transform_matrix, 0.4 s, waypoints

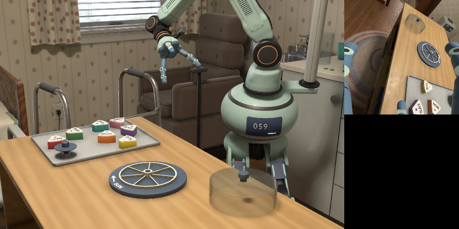R 165 -354 249, 79 37 -49, 43 -90 2, 142, tips 0 -82 147, 71 41 147, -71 41 147. Base. Camera 1774 -307 556, -95 -4 -30, -4 100 0
matrix: 0.433 0.429 0.793 0.165 0.226 -0.903 0.366 -0.354 0.873 0.021 -0.488 0.249; gripper: 0.142; thumb: 0.000 -0.082 0.147; index: 0.071 0.041 0.147; middle: -0.071 0.041 0.147
base: 0.000 0.000 0.000

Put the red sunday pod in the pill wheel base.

matrix: 0.432 0.429 0.793 0.165 0.226 -0.903 0.366 -0.354 0.873 0.021 -0.487 0.249
base: 0.033 -0.047 0.235
